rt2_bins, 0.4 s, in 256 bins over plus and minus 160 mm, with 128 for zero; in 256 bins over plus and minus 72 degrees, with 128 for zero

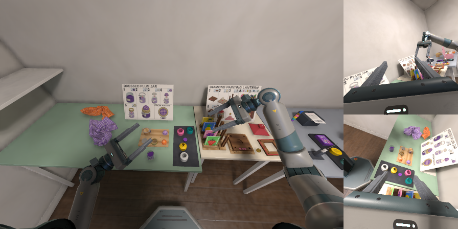R 556 -221 273, 10 68 -73, 98 5 18, 93. L 455 142 300, 64 -73 24, -73 -68 -11, 99. Base. Camera 135 0 747, 71 1 -71, 1 -100 0

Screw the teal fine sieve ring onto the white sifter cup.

0 174 159 55 94 129 146 96 117 73 60 133 146 135 76 128 128 128
